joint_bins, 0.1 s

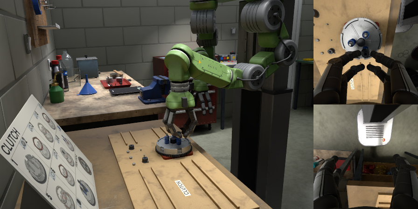R joints -48 -63 36 138 122 145 80, 149 -121 56, 0 0 -100, 0 100 0, 126, tips 18 -74 147, 18 74 147, -18 74 147, -18 -74 147. L joints 4 -36 87 62 61 -149 50, 429 222 94, 0 0 -100, -99 12 0, 21, tips 18 18 147, 18 -19 146, -18 -9 143, -18 10 143. Torso joints 725. Base. Camera 819 993 430, -36 -90 -26, -92 38 -4

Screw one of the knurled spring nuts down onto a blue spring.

128 128 128 128 128 128 128 255 128 128 128 128 128 128 128 128 128 128 128 128 128 125 129 131 130 126 174 49 128 128 128 128 128 128 128 125 129 128 131 129 128 128 128 128
